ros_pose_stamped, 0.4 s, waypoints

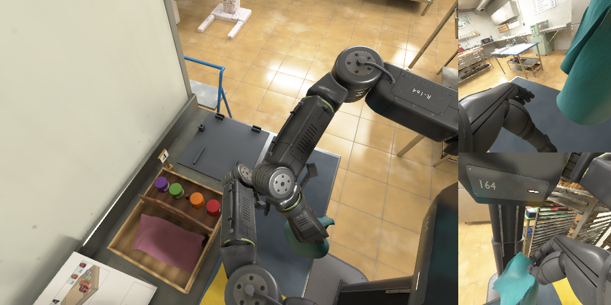R 295 9 262, -32 -38 -87, -77 64 0, 0, tips 14 40 101, 17 50 105, 3 46 104, -11 43 102, -23 45 92. L 409 -50 119, -38 18 -91, 42 91 0, 81, tips 13 11 103, 18 -89 104, 3 -90 105, -11 -90 102, -23 -88 85. Base. Camera 391 239 857, 29 -44 -85, -86 -51 -3
right_pose: {position: {x: 0.2955, y: 0.0090, z: 0.2621}, orientation: {x: 0.412, y: -0.875, z: 0.108, w: 0.232}}
right_gripper: {position: 0.0000}
right_thumb: {thumb_x: 0.0141, thumb_y: 0.0395, thumb_z: 0.1009}
right_index: {index_x: 0.0168, index_y: 0.0501, index_z: 0.1054}
right_middle: {middle_x: 0.0031, middle_y: 0.0457, middle_z: 0.1043}
right_ring: {ring_x: -0.0105, ring_y: 0.0434, ring_z: 0.1022}
right_little: {little_x: -0.0232, little_y: 0.0447, little_z: 0.0919}
left_pose: {position: {x: 0.4085, y: -0.0498, z: 0.1189}, orientation: {x: -0.211, y: -0.954, z: -0.046, w: 0.207}}
left_gripper: {position: 0.0806}
left_thumb: {thumb_x: 0.0127, thumb_y: 0.0109, thumb_z: 0.1030}
left_index: {index_x: 0.0177, index_y: -0.0891, index_z: 0.1042}
left_middle: {middle_x: 0.0033, middle_y: -0.0895, middle_z: 0.1053}
left_ring: {ring_x: -0.0106, ring_y: -0.0904, ring_z: 0.1021}
left_little: {little_x: -0.0233, little_y: -0.0882, little_z: 0.0855}
base: {forward: 0.0000, left: 0.0000, turn_left: 0.000}

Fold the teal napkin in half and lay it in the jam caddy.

right_pose: {position: {x: 0.2954, y: 0.0090, z: 0.2622}, orientation: {x: 0.412, y: -0.875, z: 0.108, w: 0.232}}
right_thumb: {thumb_x: 0.0142, thumb_y: 0.0469, thumb_z: 0.0977}
right_index: {index_x: 0.0170, index_y: 0.0398, index_z: 0.1021}
right_middle: {middle_x: 0.0033, middle_y: 0.0439, middle_z: 0.1035}
right_ring: {ring_x: -0.0106, ring_y: 0.0440, ring_z: 0.1022}
right_little: {little_x: -0.0230, little_y: 0.0452, little_z: 0.0919}
left_pose: {position: {x: 0.3806, y: -0.0359, z: 0.1185}, orientation: {x: -0.222, y: -0.949, z: -0.051, w: 0.219}}
left_thumb: {thumb_x: 0.0126, thumb_y: 0.0103, thumb_z: 0.1036}
left_index: {index_x: 0.0179, index_y: -0.0891, index_z: 0.1045}
left_middle: {middle_x: 0.0033, middle_y: -0.0893, middle_z: 0.1052}
left_ring: {ring_x: -0.0105, ring_y: -0.0904, ring_z: 0.1021}
left_little: {little_x: -0.0233, little_y: -0.0885, little_z: 0.0856}
base: {forward: 0.0001, left: -0.0001, turn_left: 0.000}
